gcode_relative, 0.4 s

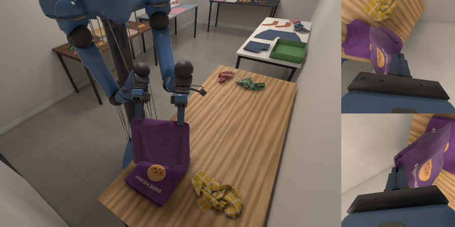R 502 -108 1247, 63 -41 -66, -51 42 -75, 5. L 620 42 1250, 41 -30 -86, 69 -51 51, 4. Base. Camera 1077 -228 1798, -66 32 -68, 47 88 -4

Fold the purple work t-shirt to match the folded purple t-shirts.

T1 G91 G1 X0.0 Y0.0 Z0.0 A0.0 B0.0 C0.0 S0.0
T2 G91 G1 X0.0 Y0.0 Z0.0 A0.0 B0.0 C0.0 S0.0
M100 (base) -42.7 74.4 -0.1
